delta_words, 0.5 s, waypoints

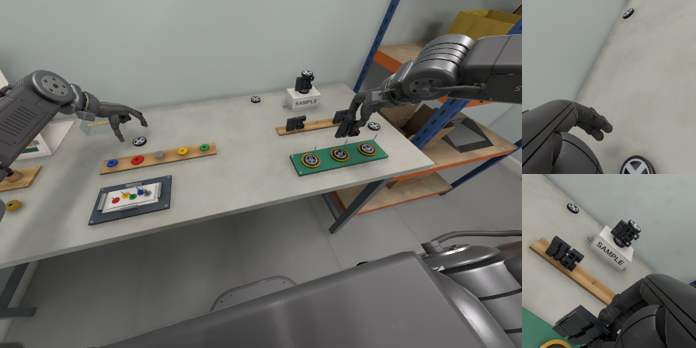R 252 295 395, 0 100 1, -13 -1 99, 7, tips 13 28 104, 21 46 106, 6 49 105, -8 35 48, -18 34 43. L -423 372 462, 0 100 0, -45 0 -89, 74, tips 13 4 104, 20 -82 105, 5 -83 105, -8 -34 55, -18 -33 50. Base. Camera 1223, 0 80 60, 100 0 0

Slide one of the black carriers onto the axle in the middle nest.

R right 1 down 1 near 5 tipnear 1 ccw 1 close 7t502518493i497492497m499492496r500501499l500500500 L down 1 tipaway 0 open 1i500500501m500500500r500500498l501500499 B500500500
